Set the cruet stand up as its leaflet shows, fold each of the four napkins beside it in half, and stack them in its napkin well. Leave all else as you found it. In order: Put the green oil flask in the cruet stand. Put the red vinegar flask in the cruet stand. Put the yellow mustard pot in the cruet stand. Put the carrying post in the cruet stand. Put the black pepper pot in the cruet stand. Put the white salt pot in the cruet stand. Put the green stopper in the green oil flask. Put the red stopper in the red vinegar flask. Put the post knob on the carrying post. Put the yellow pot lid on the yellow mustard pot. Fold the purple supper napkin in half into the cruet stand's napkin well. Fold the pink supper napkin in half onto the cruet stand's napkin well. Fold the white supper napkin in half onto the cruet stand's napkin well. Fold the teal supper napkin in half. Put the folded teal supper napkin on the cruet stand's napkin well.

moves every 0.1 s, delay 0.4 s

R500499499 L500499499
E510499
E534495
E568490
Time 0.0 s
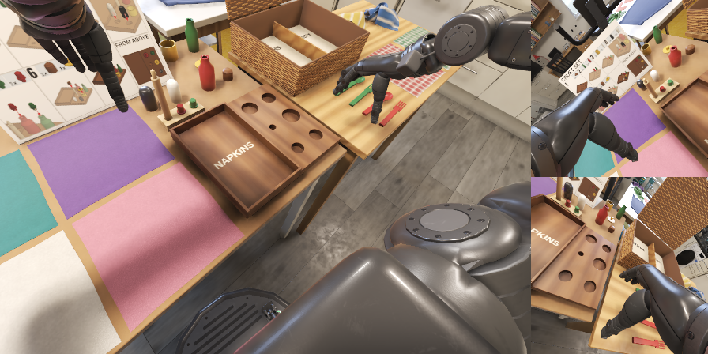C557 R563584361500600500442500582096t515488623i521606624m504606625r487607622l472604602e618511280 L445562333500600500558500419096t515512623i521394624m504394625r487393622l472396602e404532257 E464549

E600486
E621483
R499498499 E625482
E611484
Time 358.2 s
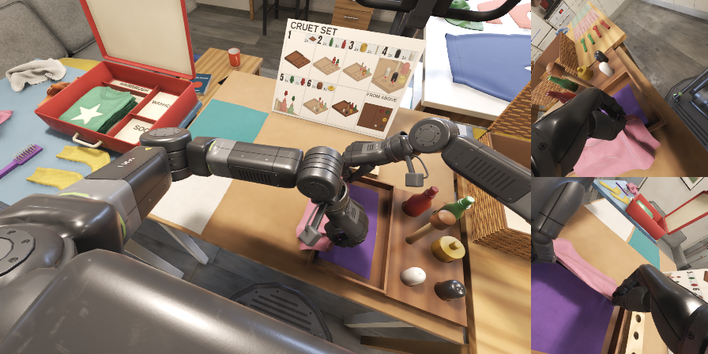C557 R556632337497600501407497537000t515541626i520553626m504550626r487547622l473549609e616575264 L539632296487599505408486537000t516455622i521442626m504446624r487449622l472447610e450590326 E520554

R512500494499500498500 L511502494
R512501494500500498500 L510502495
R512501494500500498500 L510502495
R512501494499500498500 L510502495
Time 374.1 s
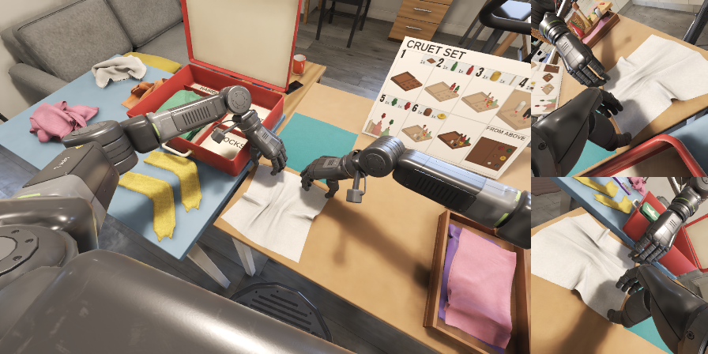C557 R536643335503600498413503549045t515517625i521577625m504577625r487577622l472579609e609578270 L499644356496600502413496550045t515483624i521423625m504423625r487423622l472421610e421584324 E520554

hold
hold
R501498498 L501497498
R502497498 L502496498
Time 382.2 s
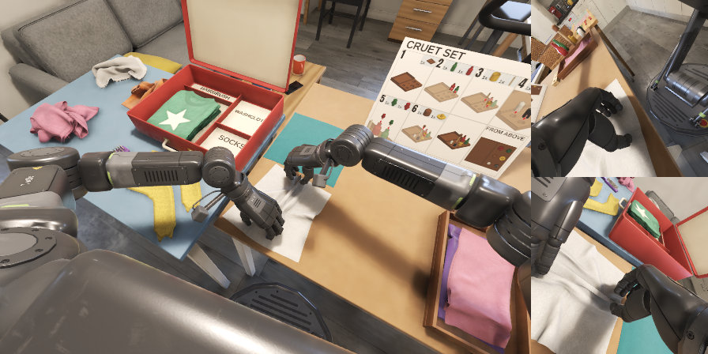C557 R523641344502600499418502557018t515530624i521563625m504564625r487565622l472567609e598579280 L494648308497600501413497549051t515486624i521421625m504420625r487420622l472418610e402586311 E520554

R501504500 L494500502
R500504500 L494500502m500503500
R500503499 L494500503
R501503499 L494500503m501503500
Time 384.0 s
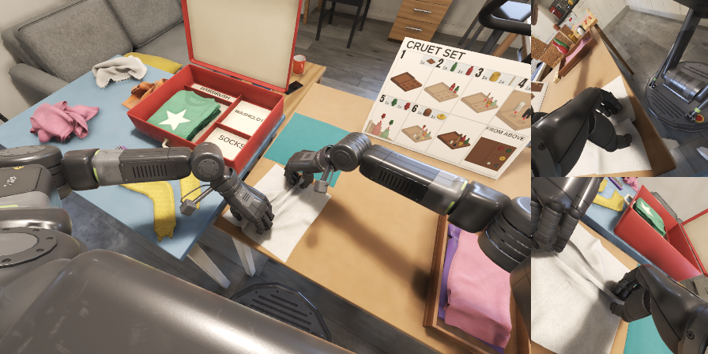C557 R523647344501600499417501555017t515531625i521563625m504563625r487564622l472566609e597583279 L488648312497600501413497549050t515486624i521421625m504421625r487420622l472418610e397583308 E520554

Rt499505500i500496501m500494500r500495500l501494500 L500494500500504500500t500496500i500505500m500505500r500505500
Rt499505500i500496500m500494500r500495500l501494500 L499495502500504500500t500496500i500504500r500504500l500503500
Rt500505500i500494500m500494500r500495500l501494500 L497497503500505500500i500502500m500501500r500507500l500505500
Rt500506499i500493499m500494499r500495500l500495500 L495498504501505500500t501491498i500505499m500502499r500506500
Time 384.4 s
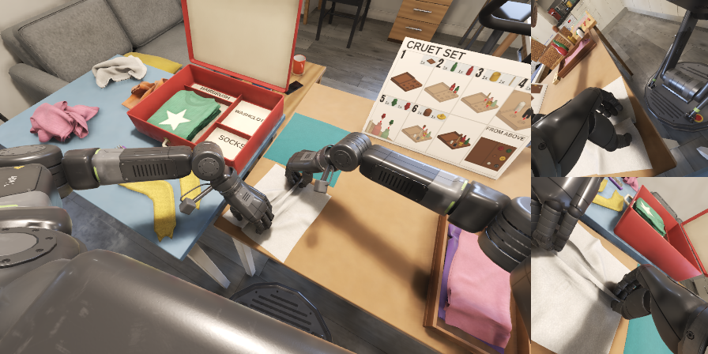C557 R523647344501600499417501555007t516536625i521559625m504557626r487559622l472561609e597583279 L488647312497600501414497551044t515483624i521424625m504426625r487423622l472420610e397582309 E520554

Rt500507499r500494500l500496500 L495499504501505501500t500498500i500501500m500501500r500502500l500502500
Rt500505499i500494499m501497499 L495499504500505501500t500501500r500498500l500498500
Rt501511496i499494498m501495498 L495499504500505500500
Rt502519493i499489496m501493496 L494499505500504500500m500499500
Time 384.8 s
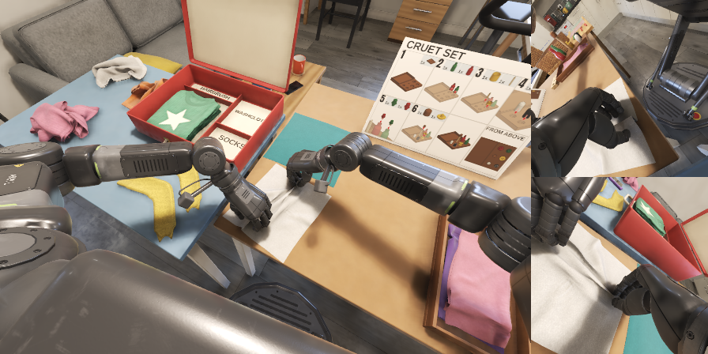C557 R523647344501600499417501555000t515540625i521555626m504551626r487553622l473553609e597583279 L487645313498600501417497556032t515477625i521429625m504430625r487430622l472428610e398582310 E520554

Rt503526490i499487495m501491496 L494501504500504501500
Rm501492496 L495502503501504501500
L496502502501503501500
Rt503526490i497489495 L496502502501502501500
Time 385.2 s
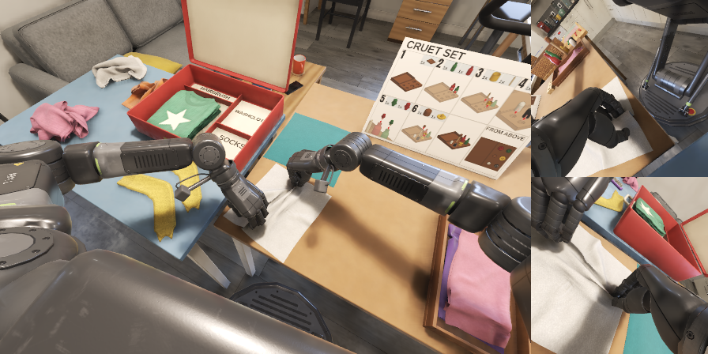C557 R523647344501600499417501555000t515539626i521552626m504550627r487547622l472549610e597583279 L485645315497600502422497562029t515475624i521431625m504431625r487431622l472429610e398581310 E520554

L497501501500501500500
hold
L501499499500500500500
hold
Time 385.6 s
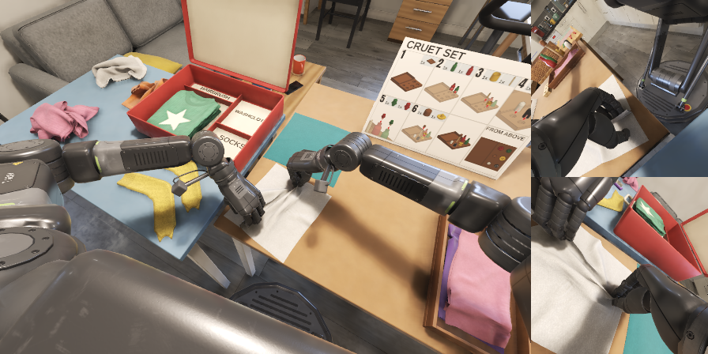C557 R524647344501600499417501555000t514540626i523550625m504549627r487547622l472549609e597583279 L483646317496600503425495566031t515476624i521430625m504430625r487430622l472429610e398581310 E520554

L501499499
L498498501
L496498502
L496499503
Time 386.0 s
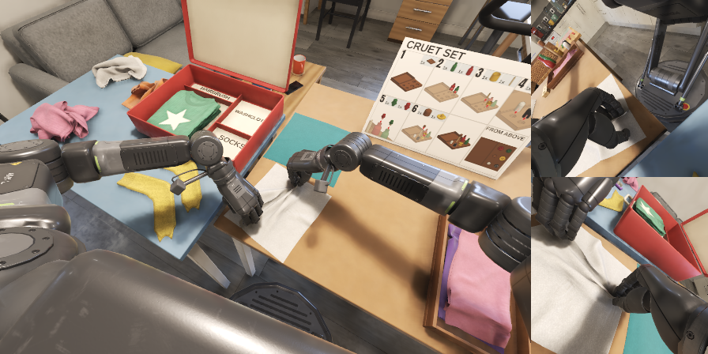C557 R524647344501600499417501555000t514542625i522552626m503550627r487547622l472549609e597583279 L482647317496600503426495567031t515476624i521430625m504430625r487430622l472429610e398581310 E520554

L497501502
hold
hold
hold
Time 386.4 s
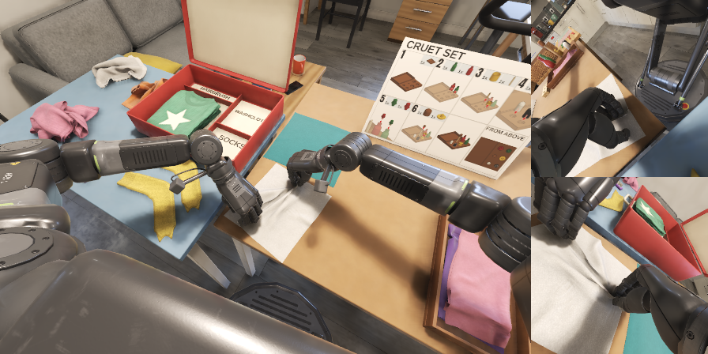C557 R524647344501600499417501555000t514542625i522552626m503550627r487547622l472549609e597583279 L481647318496600503426495567031t515476624i521430625m504430625r487430622l472429610e397580310 E520554

hold
L501500499
L500501500
L500502499
L501501499
L502501498
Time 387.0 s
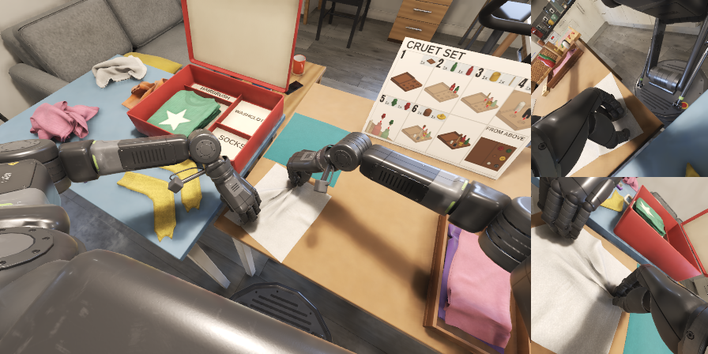C557 R524647344501600499417501555000t514542625i522552626m503550627r487547622l472549609e597582279 L480647319496600503426495567031t515476624i521430625m504430625r487430622l472429610e397580310 E520554

L504501497500499500500
L506500496
L507500495500498500500
L508500494500498501500i500498501
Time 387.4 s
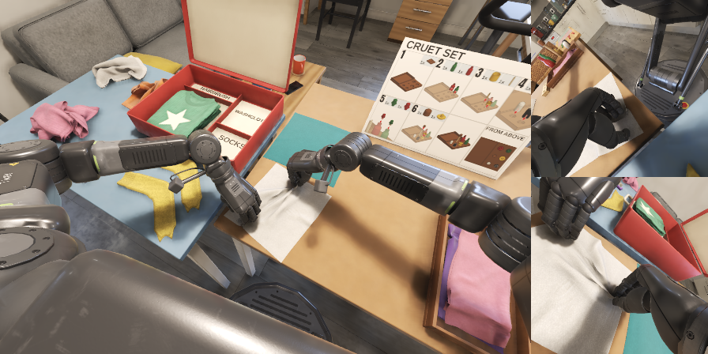C557 R524647344501600499417501555000t514542625i522552626m503550627r487547622l472549609e597583279 L480648319497600503426496567030t515476624i521431625m504431625r487430622l472429610e397581310 E520554

L508500494501498501500
L508500494501498500500i500497501
L508500494500497500500
L508501493500497500500i500495501m501499501
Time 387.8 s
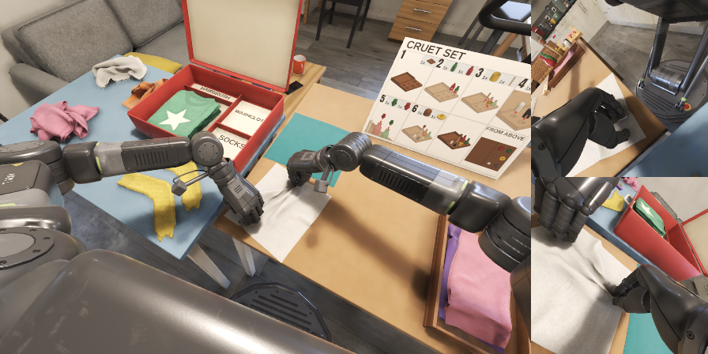C557 R524647344501600499417501555000t514542625i522552626m503550627r487547622l472549609e597583279 L482648317497600502424496565029t515476624i521432625m504431625r487430622l472429610e398581310 E520554

L509501493500498500500i500494501
L509500493500498500500i500493501
L509500493500498500500i500492501m500497501
L507501494500498500500i500492501
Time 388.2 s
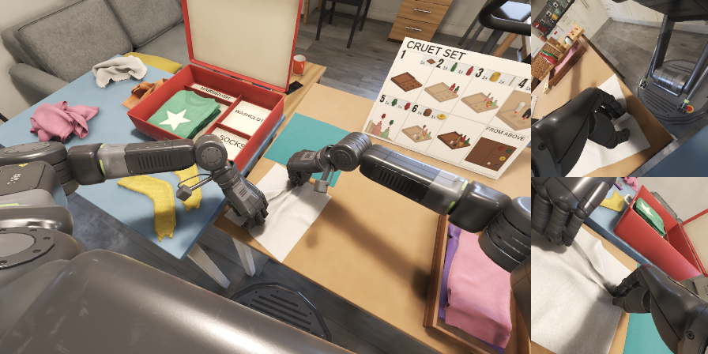C557 R524647344501600499417501555000t514542625i522552626m503550627r487547622l472549609e597583279 L485648316496600503422495563028t515476624i521434625m504431625r487430622l472429610e399583310 E520554

L505501495500498500500m499497501
hold
L502501498m499497501
Li501493502
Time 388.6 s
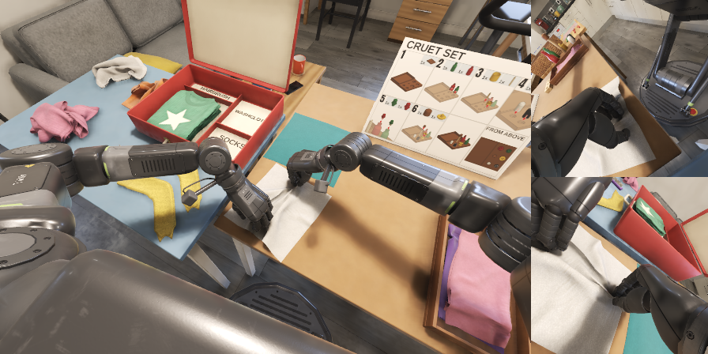C557 R524647344501600499417501555000t514542625i522552626m503550627r487547622l472549609e597583279 L489648313496600502420495560029t515476624i521432625m505432625r487430622l472429610e400584311 E520554

Lm500496501
R501498499 L501500498
R501496499 L501499498m500497501
R501493499 L501498498
R500491499 L501497498
R500489499501500500500 L503496498i500497500m500502499
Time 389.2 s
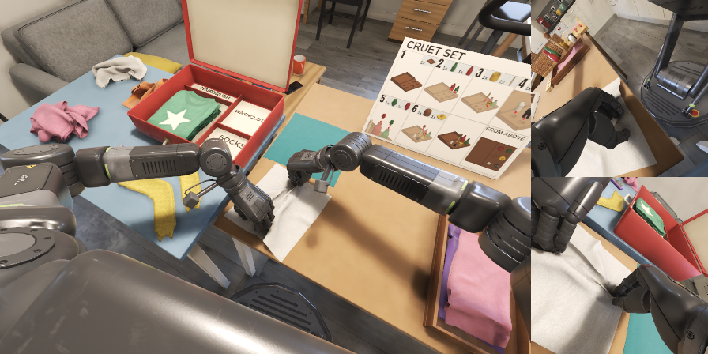C557 R524647344501600499417501555000t514542625i522552626m503550627r487547622l472549609e597583279 L489648313496600502419495559030t515476624i521432625m504431625r487430622l472429610e401584311 E520554

R500488499 L505497498501499500500i500502499
R500487499 L507498497i500505499
R499486499 L507498496500498500500i500505499m500501500
R500486500500501501500 L507498496
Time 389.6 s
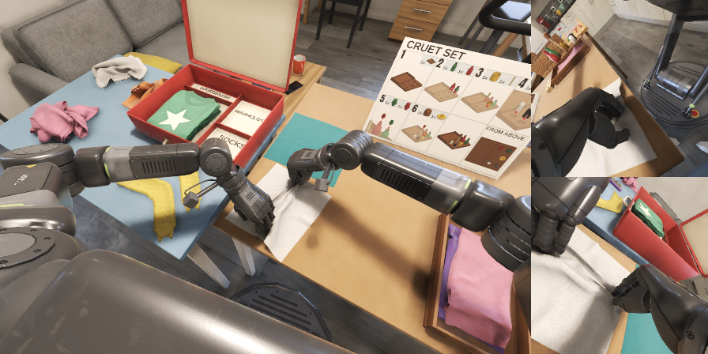C557 R524645344501600499417501555000t514542625i522552626m503550627r487547622l472549609e598582279 L489647312496600502420495559034t515476624i522426627m504428626r487430622l472429610e401584311 E520554

R500486499 L507498496
R500487498e503491502 L508499496500499500500
R499487499 L508499496
R500487499 L507500495500499500500
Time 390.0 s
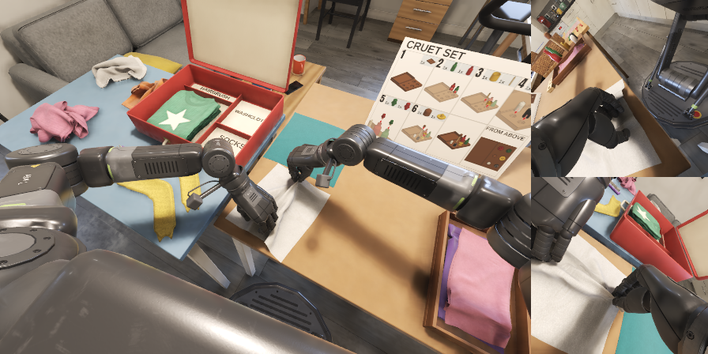C557 R523640344501600500417501555000t514542625i522552626m503550627r487547622l472549609e599579279 L492646312496600503419495558032t515476624i522429626m504430625r487430622l472429610e402585311 E520554

R499487499 L507500495500499500500
R500487499 L507500496
R500488499 L506499496501499500500
R501490499 L505499497
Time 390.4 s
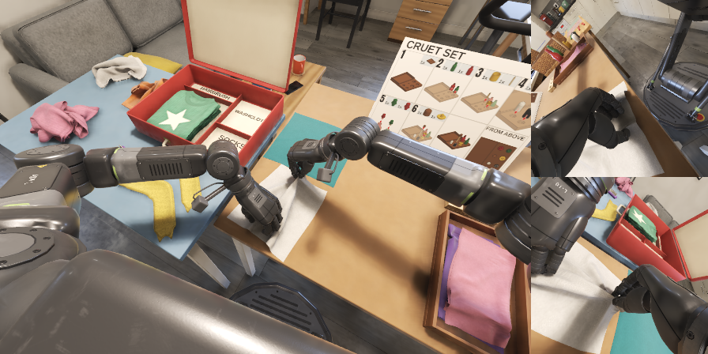C557 R523635344501600500417500556000t514542625i522552626m503550627r487547622l472549609e600576280 L495646310496600502418495557031t515476624i521430626m504430625r487430622l472429610e404586312 E520554

R500492498 L504499497500499500500
R500494498 L503500498
hold
hold
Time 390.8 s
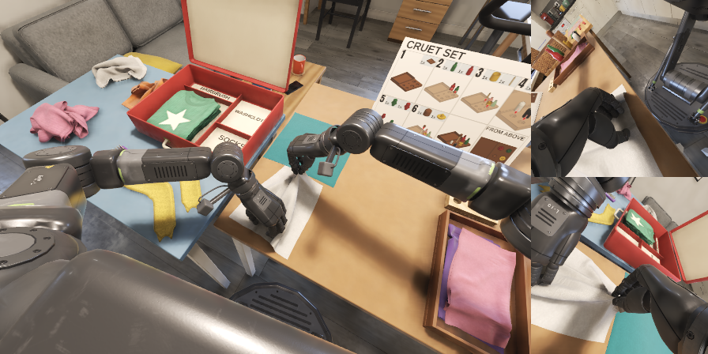C557 R523630344500600500417500556000t514542625i522552626m503550627r487547622l472549609e601574280 L497647309496600503417495555031t515476624i521430626m504430625r487430622l472429610e406588313 E520554

hold
L500496499
L501494499
L501492500
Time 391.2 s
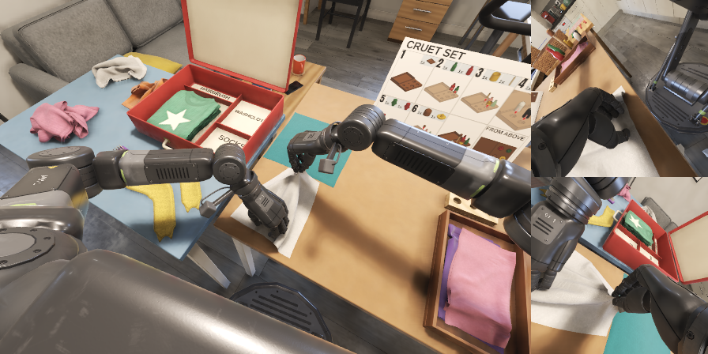C557 R522628344500600500417500556000t514542625i522552626m503550627r487547622l472549609e601573280 L498647309496600502416495555031t515476624i521430626m504430625r487430622l472429610e406588313 E520554

R500499499501500500500 L502491500
L504490500500499500500
L507492500
R501499499 L509495499500498500500
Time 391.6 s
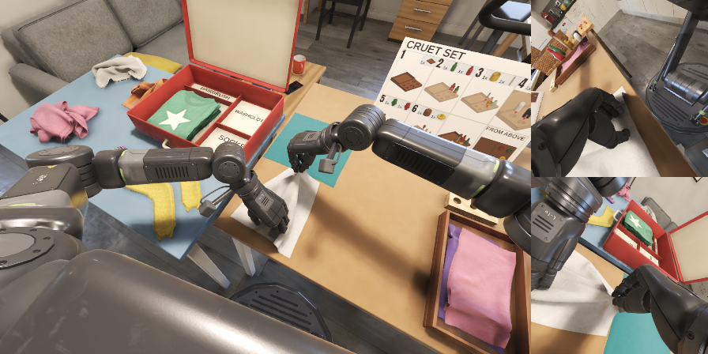C557 R523628344500600500417500556000t514542625i522552626m503550627r487547622l472549609e601573280 L499646309496600502416495555031t515476624i521430626m504430625r487430622l472429610e406588313 E520554

L510499499500496500500
L509502499
L507505498500498500500
L504507498
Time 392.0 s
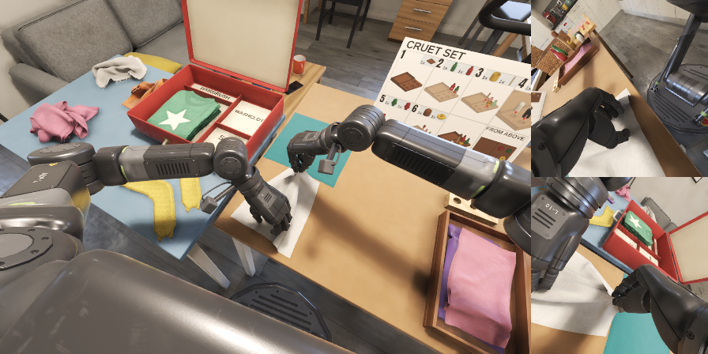C557 R522628344500600501417500556000t514542625i522552626m503550627r487547622l472549609e601573280 L500642309496600502416496554031t515476624i521430626m504430625r487430622l472429610e407588314 E520554

L501508499
L500507499
L500506499
hold
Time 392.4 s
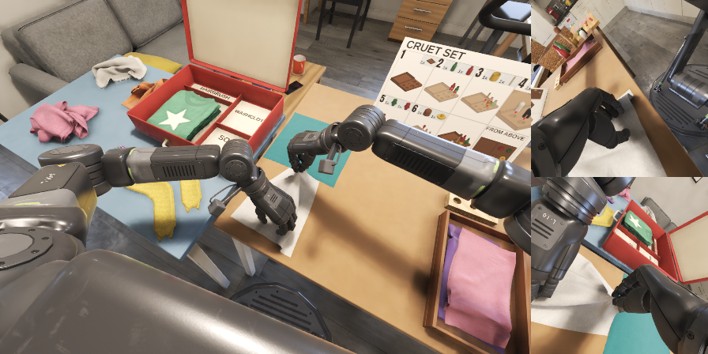C557 R522628344500600500417500556000t514542625i522552626m503550627r487547622l472549609e601573280 L504644309496600502414496551031t515476624i521430626m504430625r487430622l472429610e410589315 E520554

hold
hold
L500500499
L500501499
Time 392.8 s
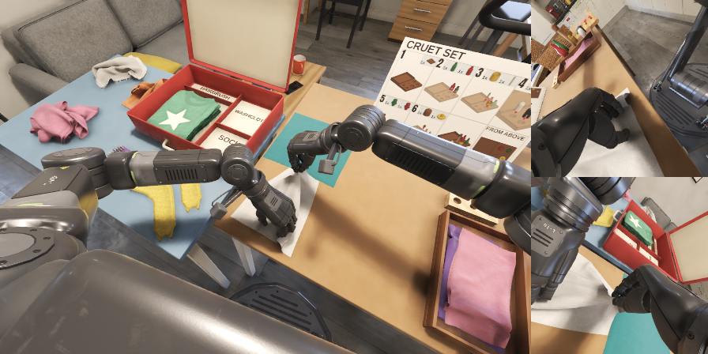C557 R523628344500600500417500556000t514542625i522552626m503550627r487547622l472549609e601573280 L504647309496600502414496550031t515476624i521430626m504430625r487430622l472429610e410591314 E520554

L500502499
L501502499
L500502499
L498501500501500500500i499500500
L496501502
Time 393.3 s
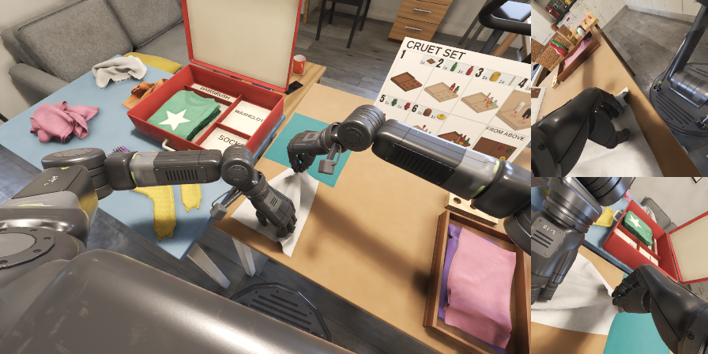C557 R522628344500600500417500556000t514542625i522552626m503550627r487547622l472549609e601573280 L504648309496600502414496550031t515476624i521430626m504430625r487430622l472429610e410591314 E520554

L495501503
L494501504
L492501505
L492501505i500504500
L492501505i500505500
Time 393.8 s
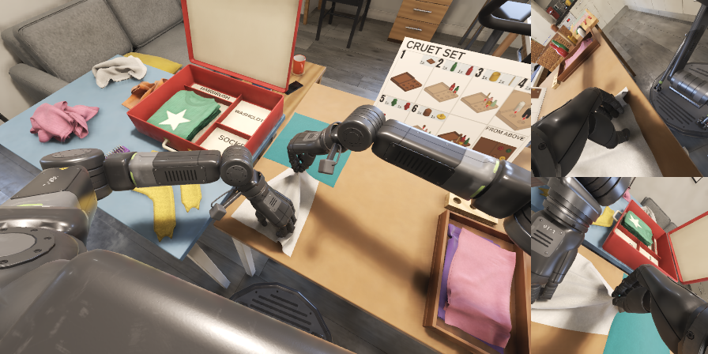C557 R522628344500600501417500556000t514542625i522552626m503550627r487547622l472549609e601573280 L503648309497600502414496551031t515476624i521429625m504430625r487430622l472429610e410591314 E520554

L491501505i500506499
L490501505i500507499
L491501505i500507499
L492500504i500505499
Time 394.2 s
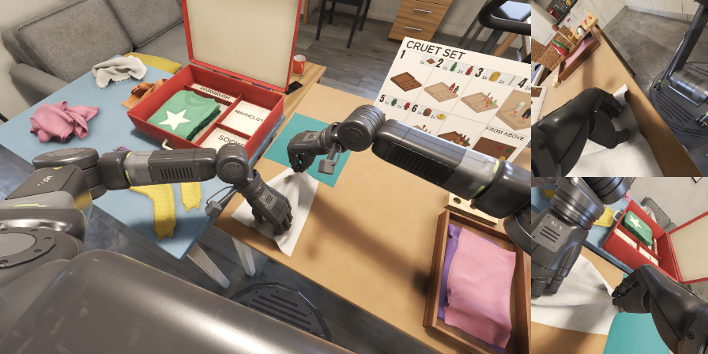C557 R522628344500600501417500556000t514542625i522552626m503550627r487547622l472549609e601573280 L501648311497600502414496551032t515476624i521427626m504430625r487430622l472429610e408590313 E520554

L494500503
hold
Li500499500
Li500497500
